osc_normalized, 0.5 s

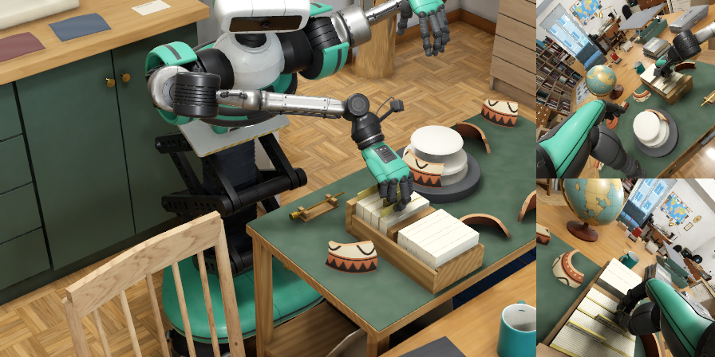R 666 19 105, 10 3 -99, 99 6 10, 0, tips 15 40 124, 25 54 126, 7 55 125, -10 43 56, -22 42 50. L 427 252 323, 0 0 -100, -100 8 0, 96, tips 15 12 123, 21 -106 124, 4 -106 125, -13 -107 122, -28 -104 102. Base. Camera 1819 -1005 1235, -70 43 -57, 53 85 -2

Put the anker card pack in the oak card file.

[-0.187, -0.149, 0.222, -0.003, 0.028, 0.000, 0.59, -0.002, -0.082, 0.002, 0.000, 0.082, 0.001, 0.000, 0.083, 0.002, 0.001, -0.014, 0.025, -0.004, -0.004, 0.016, 0.000, 0.000, 0.000, 0.000, 0.000, 0.000, -1.00, 0.000, 0.000, 0.000, 0.000, 0.000, 0.000, 0.000, 0.000, 0.000, 0.000, 0.000, 0.000, 0.000, 0.000, 0.000, 0.000, 0.000, 0.000]
